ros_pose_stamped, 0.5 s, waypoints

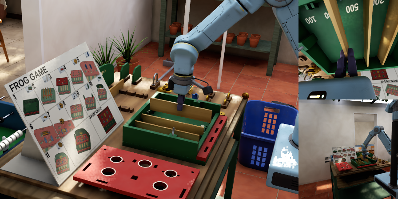R 497 162 102, 0 0 -100, 0 100 0, 5. Camera 147 1438 730, 31 -85 -42, -93 -36 5
pose: {position: {x: 0.4972, y: 0.1615, z: 0.1024}, orientation: {x: 0.002, y: 1.000, z: -0.002, w: 0.002}}
gripper: {position: 0.0047}

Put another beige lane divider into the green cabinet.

pose: {position: {x: 0.5055, y: 0.1610, z: 0.0958}, orientation: {x: 0.003, y: 1.000, z: -0.002, w: 0.002}}
gripper: {position: 0.0000}
